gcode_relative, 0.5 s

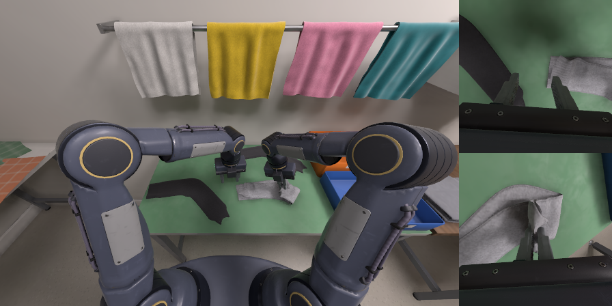R 415 -228 61, -15 -33 -93, -40 -84 36, 7. L 427 -1 93, 5 1 -100, 14 -99 -1, 51. Base. Head 0 45. Camera 54 0 622, 71 0 -71, 0 -100 0

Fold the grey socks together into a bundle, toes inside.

T1 G91 G1 X8.5 Y15.5 Z-24.1 A-2.8 B1.3 C1.7 S7.4
